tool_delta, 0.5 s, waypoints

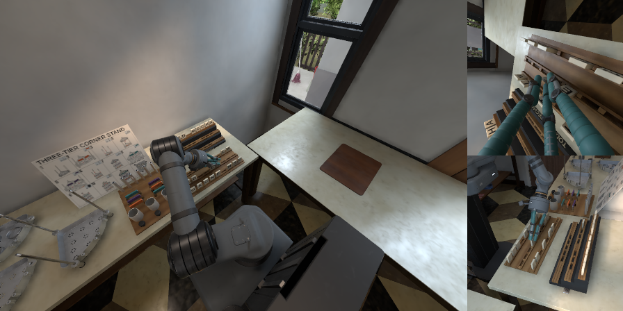R -101 765 604, 56 69 45, 28 36 -89, 16. Base. Camera 823, 0 76 65, 100 0 0

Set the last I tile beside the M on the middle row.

R503498496500500500492 B500500500
